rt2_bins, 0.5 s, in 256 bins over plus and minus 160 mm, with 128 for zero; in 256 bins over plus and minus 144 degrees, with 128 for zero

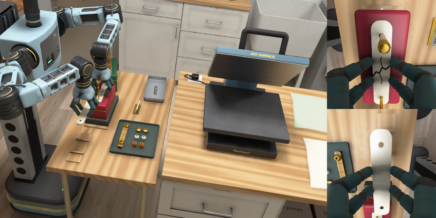R 345 -247 170, 0 0 -100, -100 0 0, 25, tips 18 -20 131, 19 20 131, -19 20 130, -19 -20 130. L 360 -35 130, 0 0 -100, 100 0 0, 25, tips 19 20 130, 19 -21 131, -19 -20 131, -19 20 131. Base. Camera 736 -1334 1090, -4 79 -61, 99 12 9

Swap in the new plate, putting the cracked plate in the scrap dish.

0 128 128 128 128 128 128 233 128 128 128 128 128 128 128 128 128 128 128 128 128 128 133 128 128 128 233 128 128 128 128 128 128 128 128 128 128 128 128 128 128 128
